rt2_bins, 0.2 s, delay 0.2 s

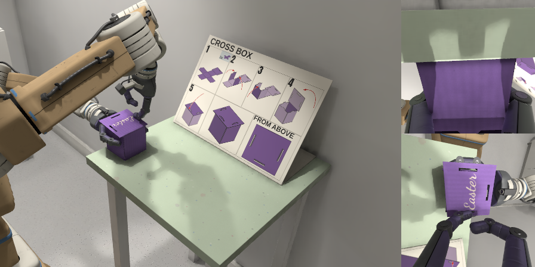R 486 -81 902, 0 27 -96, -2 96 27, 0, tips 0 0 146, 0 11 108. L 445 -103 856, 2 -100 0, 100 2 -1, 78, tips 0 48 146, 0 -46 147. Base. Camera -85 -808 1454, 64 54 -55, 68 -73 7

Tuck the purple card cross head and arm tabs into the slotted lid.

0 127 129 132 128 128 128 243 128 128 128 128 128 128 128 128 128 128 128 128 133 128 128 128 128 128 128 128 128 128
